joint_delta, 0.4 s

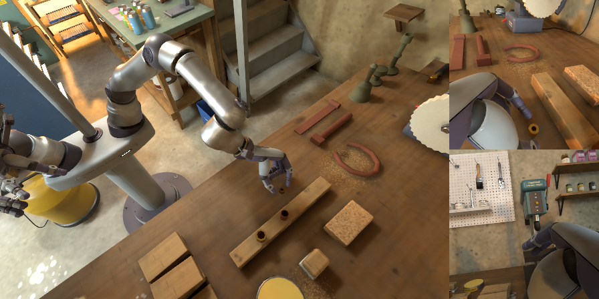R joints -45 4 146 42 -58 4, 424 -68 219, 66 56 -50, 74 -40 54, 106, tips 16 -12 136, 28 115 137, 6 116 138, -18 116 134. L joints 11 44 65 114 -38 -55, 715 416 19, 60 -15 -78, -9 -99 12, 12, tips 17 -27 136, 25 -75 138, 5 -36 98, -11 -31 88. Camera 888 171 611, -53 27 -80, 60 79 -12

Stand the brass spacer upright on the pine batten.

R500500500499500500500 L500514485499501500497t500498500i500502499m500500500r500500500
